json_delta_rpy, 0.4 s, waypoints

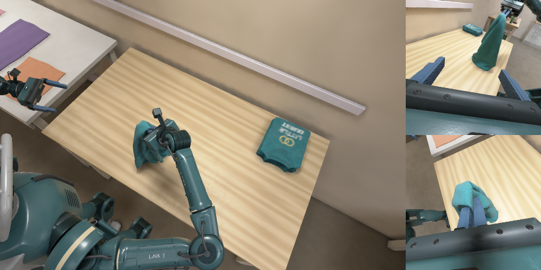R 455 -117 1105, 18 74 -65, 97 -22 1, 5. L 392 301 1076, 42 -87 -25, -90 -44 0, 110. Base. Camera 192 -465 1844, 41 21 -89, 51 -86 3

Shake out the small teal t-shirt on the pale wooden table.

{"right": {"position": {"x": -6.6, "y": 30.9, "z": 80.0}, "rotation": {"roll": 7.0, "pitch": -1.5, "yaw": -5.2}, "grip": 0.06}, "left": {"position": {"x": -0.5, "y": -0.1, "z": -0.1}}, "base": {"forward": 0.3, "left": 0.1, "turn_left": 0.0}}
